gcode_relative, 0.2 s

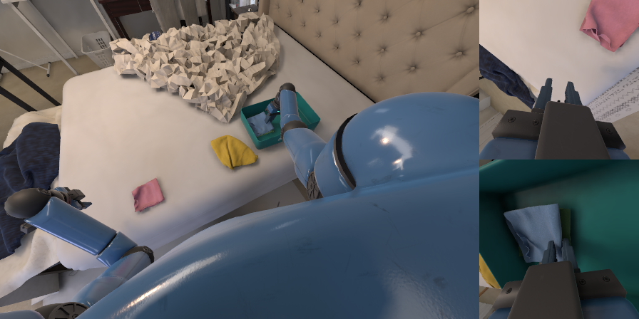R 611 -492 61, 13 23 -96, -5 -97 -24, 16. L 500 448 181, 34 15 -93, -88 -31 -37, 28. Base. Camera 88 -29 809, 42 -22 -88, -45 -89 0

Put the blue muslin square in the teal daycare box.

T1 G91 G1 X0.3 Y-0.5 Z0.4 A0.0 B0.0 C0.0 S20.8
